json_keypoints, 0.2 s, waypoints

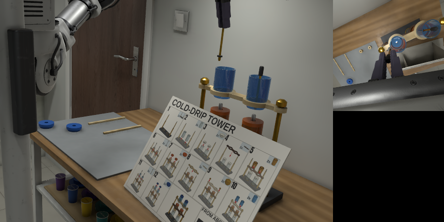R 763 -182 480, 22 -9 -97, -38 -92 0, 10. Base. Camera -218 -710 548, 77 56 -30, 60 -79 8
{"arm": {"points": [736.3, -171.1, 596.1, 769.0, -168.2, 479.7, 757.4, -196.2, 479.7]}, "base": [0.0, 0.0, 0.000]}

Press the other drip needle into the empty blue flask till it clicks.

{"arm": {"points": [728.3, -198.1, 541.6, 759.1, -200.9, 425.2, 750.8, -219.5, 425.3]}, "base": [0.1, -0.3, 0.000]}
